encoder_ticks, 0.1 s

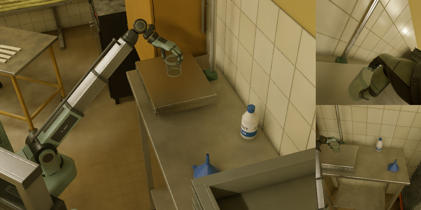R joints 26 125 182 182 -43 -92 46, 640 -434 185, 2 -26 -97, 6 -96 26, 70, tips 15 5 125, 21 89 125, 4 91 125, -13 86 122. Torso joints 677. Camera -799 -1262 1302, 64 42 -65, 50 -86 -7
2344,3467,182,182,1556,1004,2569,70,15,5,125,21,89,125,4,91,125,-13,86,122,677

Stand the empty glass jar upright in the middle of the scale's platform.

2337,3455,178,178,1555,1009,2582,55,15,24,124,20,81,125,4,84,124,-12,84,122,677
